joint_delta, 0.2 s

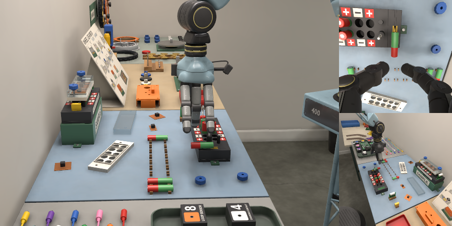R joints 50 19 39 125 -14 40 -72, 547 -127 133, 3 5 -100, 35 94 6, 21, tips 0 -24 176, 30 122 160, 0 21 178, -30 123 158. Torso joints 477. Camera 1043 862 558, -37 -86 -35, -92 39 0

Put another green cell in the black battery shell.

R494508494503492491507501t500501500i500503497m500501500r500501499
